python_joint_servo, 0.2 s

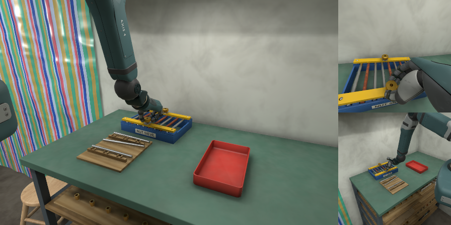R joints 20 62 104 -32 48, 641 -177 75, 45 31 -84, 55 -83 -2, 23, tips 15 27 124, 25 65 126, 7 66 125. Torso joints 765. Base. Camera -112 -331 393, 93 8 -36, 9 -100 0
arm.servo_j([0.353, 1.076, 1.808, -0.564, 0.834])
arm.gripper.move(0.023)
arm.move_thumb(0.015, 0.027, 0.124)
arm.move_index(0.025, 0.065, 0.126)
arm.move_middle(0.007, 0.066, 0.125)
torso.move(0.765)
base.move(0.000, 0.000, 0.000)

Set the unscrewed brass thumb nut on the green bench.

arm.servo_j([0.346, 1.052, 1.768, -0.426, 0.652])
arm.gripper.move(0.008)
arm.move_thumb(0.016, 0.038, 0.121)
arm.move_index(0.023, 0.057, 0.124)
arm.move_middle(0.006, 0.060, 0.123)
